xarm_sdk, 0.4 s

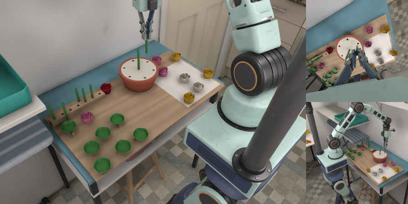R 560 -104 1010, 0 -1 -100, -17 -99 1, 8. Base. Camera -146 531 1586, 50 -49 -72, -67 -74 3
arm.set_servo_cartesian([559.7, -104.0, 1009.9, 179.6, 0.0, -9.7])
arm.set_gripper_position(50)
base.move(0.0, 0.0, 0.0)

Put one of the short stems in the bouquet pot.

arm.set_servo_cartesian([556.9, -107.2, 1003.7, 179.3, 0.1, -9.7])
arm.set_gripper_position(3)
